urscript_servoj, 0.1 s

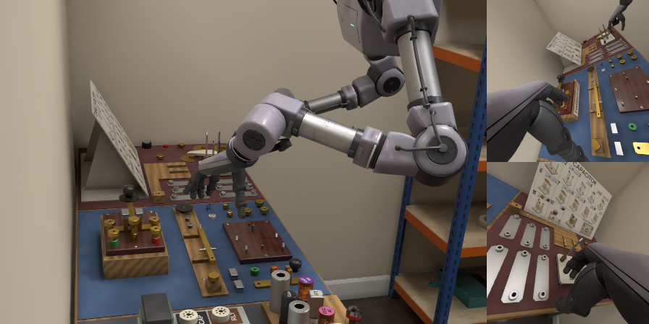R joints -35 18 108 -7 -37 37, 288 -380 72, 4 1 -100, 96 -29 4, 44, tips 15 17 125, 23 76 126, 5 76 125, -11 40 66, -27 38 59. L joints -17 37 127 55 -68 -30, 368 289 211, 3 -4 -100, -64 77 -5, 96, tips 15 12 123, 26 -105 124, 5 -106 125, -16 -106 122, -40 -102 103. Torso joints 586. Base. Camera 399 1439 721, -6 -94 -34, -100 4 5
servoj([-0.6084, 0.3166, 1.8879, -0.1182, -0.6534, 0.6426]) # right
rq_move(139) # right
set_thumb([0.015, 0.017, 0.125]) # right
set_index([0.023, 0.076, 0.126]) # right
set_middle([0.005, 0.076, 0.125]) # right
set_ring([-0.011, 0.040, 0.066]) # right
set_little([-0.027, 0.038, 0.059]) # right
servoj([-0.2927, 0.6429, 2.2119, 0.9683, -1.1862, -0.5266]) # left
rq_move(0) # left
set_thumb([0.015, 0.012, 0.123]) # left
set_index([0.026, -0.105, 0.124]) # left
set_middle([0.005, -0.106, 0.125]) # left
set_ring([-0.016, -0.106, 0.122]) # left
set_little([-0.040, -0.102, 0.103]) # left
set_torso([0.586])
set_base([0.000, 0.000, 0.0000])

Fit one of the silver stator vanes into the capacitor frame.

servoj([-0.5936, 0.1983, 1.8205, -0.3526, -0.6608, 0.8303]) # right
set_ring([-0.012, 0.040, 0.066]) # right
set_little([-0.027, 0.037, 0.058]) # right
servoj([-0.2916, 0.6405, 2.2111, 0.9684, -1.1871, -0.5278]) # left
set_base([0.000, 0.000, -0.0001])
